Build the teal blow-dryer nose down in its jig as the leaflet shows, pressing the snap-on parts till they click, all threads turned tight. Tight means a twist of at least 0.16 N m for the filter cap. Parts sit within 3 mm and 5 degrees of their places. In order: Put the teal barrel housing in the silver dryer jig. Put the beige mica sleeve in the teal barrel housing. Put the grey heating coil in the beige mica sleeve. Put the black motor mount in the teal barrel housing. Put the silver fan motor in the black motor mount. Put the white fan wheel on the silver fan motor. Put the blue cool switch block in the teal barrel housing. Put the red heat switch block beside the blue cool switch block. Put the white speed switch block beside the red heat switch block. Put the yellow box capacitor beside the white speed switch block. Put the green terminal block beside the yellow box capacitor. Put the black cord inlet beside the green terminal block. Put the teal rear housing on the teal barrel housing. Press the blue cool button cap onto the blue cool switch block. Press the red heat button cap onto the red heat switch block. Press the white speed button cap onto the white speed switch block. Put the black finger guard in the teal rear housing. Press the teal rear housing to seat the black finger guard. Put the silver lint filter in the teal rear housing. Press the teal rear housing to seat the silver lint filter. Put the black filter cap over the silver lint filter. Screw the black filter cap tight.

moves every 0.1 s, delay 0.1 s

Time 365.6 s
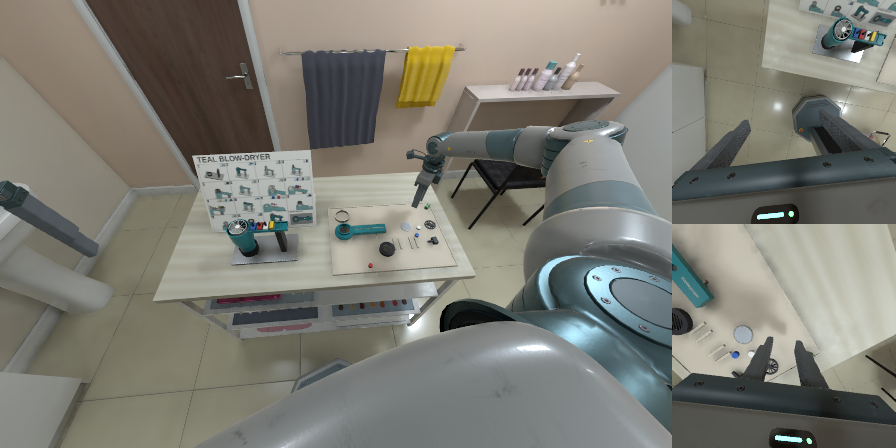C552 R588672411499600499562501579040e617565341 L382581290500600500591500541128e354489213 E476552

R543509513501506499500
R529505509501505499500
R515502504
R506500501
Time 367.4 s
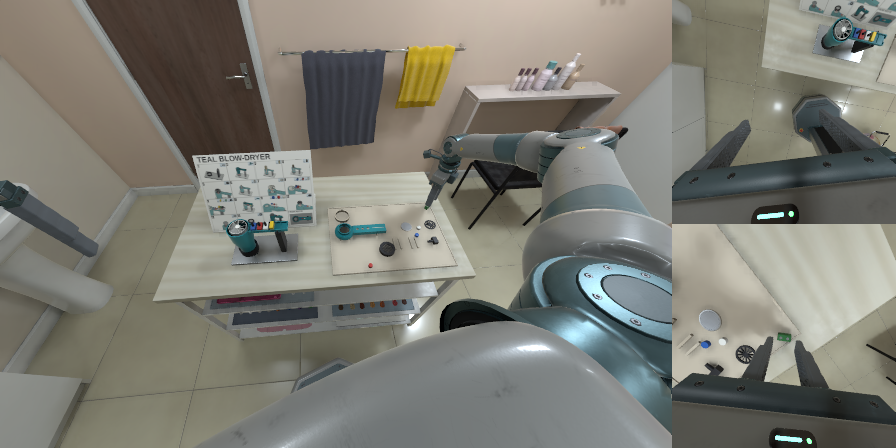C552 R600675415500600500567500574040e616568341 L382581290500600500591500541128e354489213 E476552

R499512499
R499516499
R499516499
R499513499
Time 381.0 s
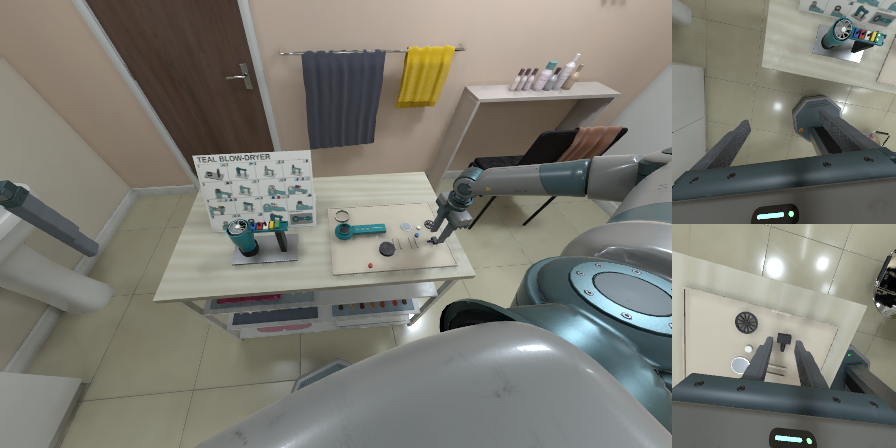C552 R595678371500600500519500402040e640561318 L382581290500600500591500541128e354489213 E476552

R500516499
R500513499
hold
R500502499
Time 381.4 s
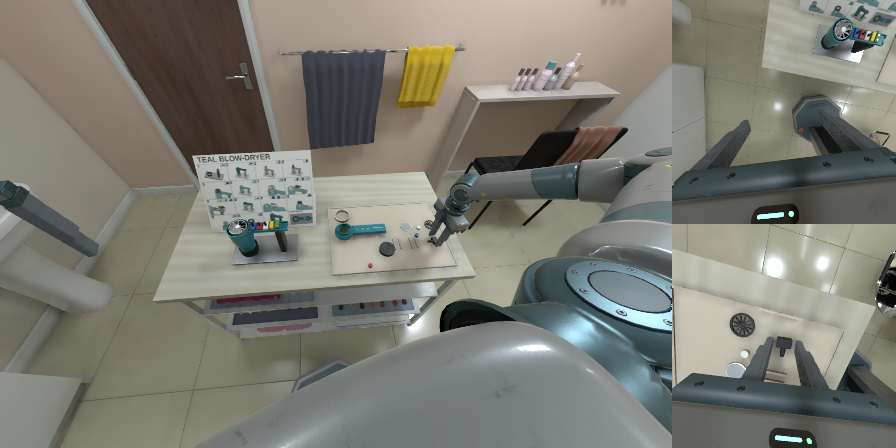C552 R595683371500600500519500402040e638563320 L382581290500600500591500541128e354489213 E476552

hold
hold
R500499499500500500460
hold
hold
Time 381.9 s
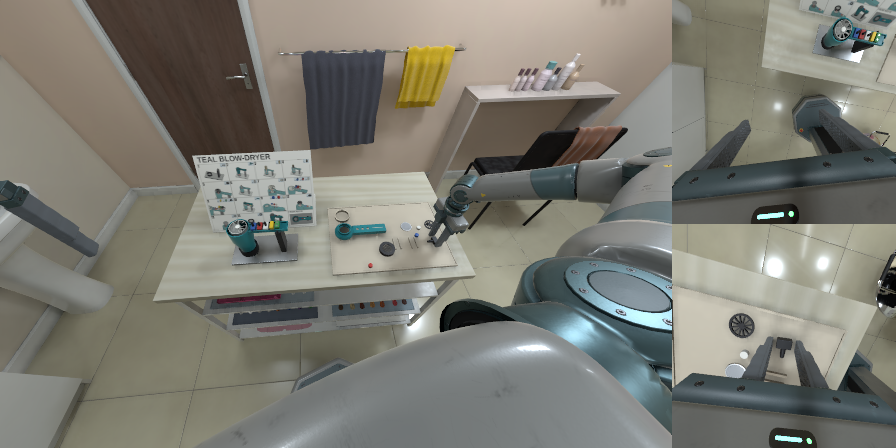C552 R595683371500600500519500402028e638563320 L382581290500600500591500541128e354489213 E476552

hold
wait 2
R500492499
R499485499
R496475499500498500500
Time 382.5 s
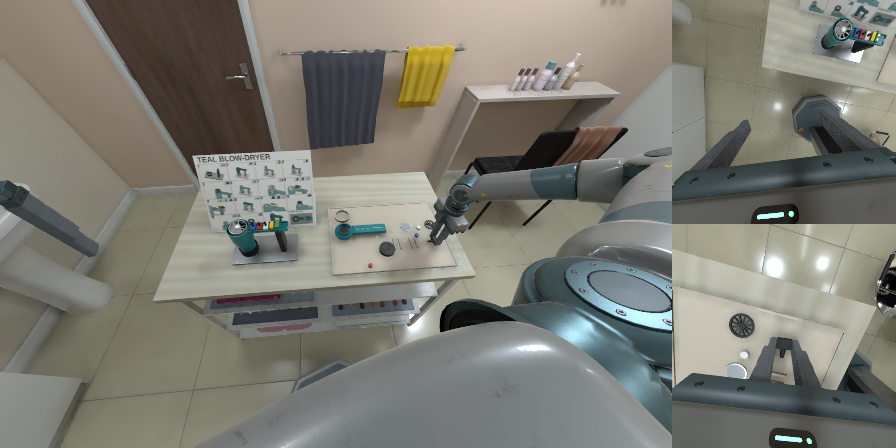C552 R595681371500600500519500402027e639562319 L382581290500600500591500541128e354489213 E476552

R490469498500494500500
R475467498500484500500e499493503
R458470496500474500500e491494514
R444474497500466500500e483500523
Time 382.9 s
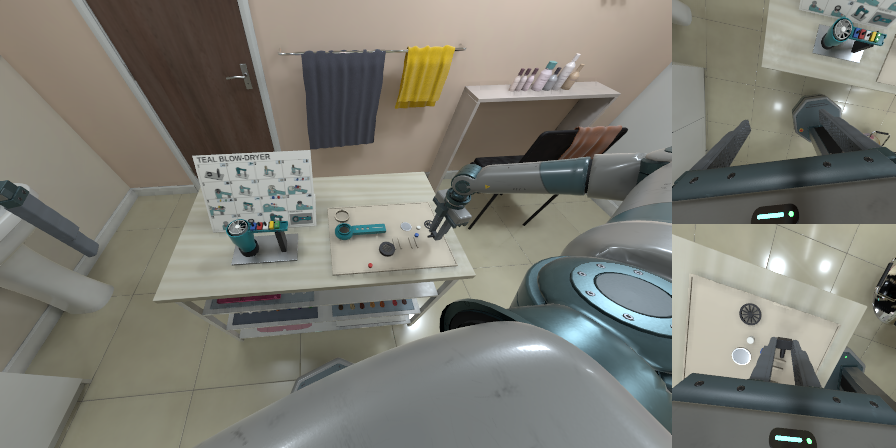C552 R590672371500600500529500404027e640560318 L382581290500600500591500541128e354489213 E476552

R436478496500461500500e477501530
R433481496499459500500e471504535
R432482495500458500500
R433482495500458500500
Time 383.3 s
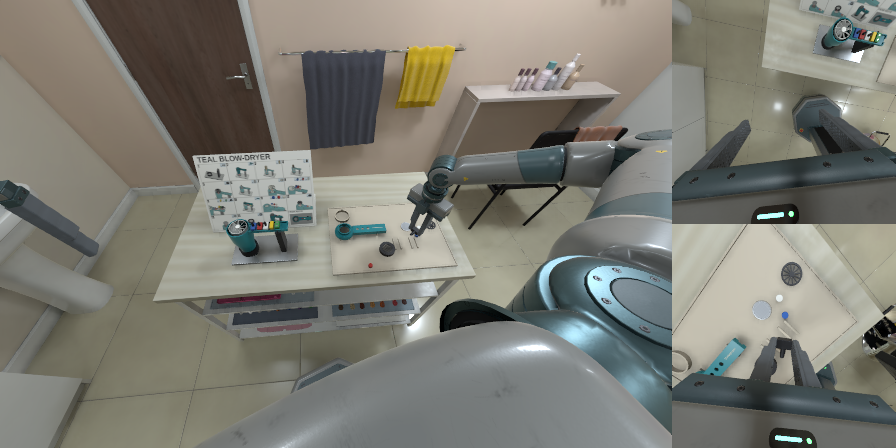C552 R566664370500600500573500432027e631560329 L382581290500600500591500541128e354489213 E476552

R433482495500458500500
R432483495500458500500
R432483496500458500500e453498539
R432483496500458501500
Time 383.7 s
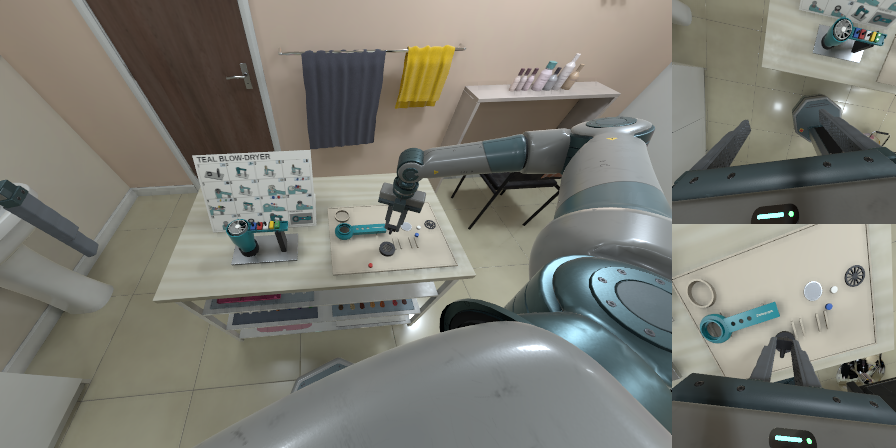C552 R545659369501600500595499470027e621561339 L382581290500600500591500541128e354489213 E476552

R432482496500459501500
R433482495499459501500
R433482495500459500500
R433482495500458500500e438493529
